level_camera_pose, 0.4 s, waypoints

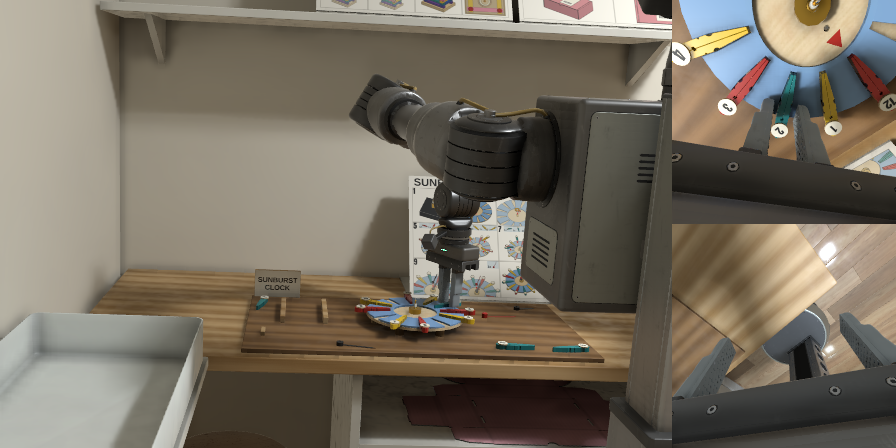R 730 230 1409, 0 100 0, 89 0 -45, 110. L 255 438 1538, 0 100 0, -55 0 83, 23. Camera 488, 1 19 98, 100 -5 0
R683557602500600500589500455110 L564610634500600500445500583023

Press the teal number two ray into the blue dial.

L564608634
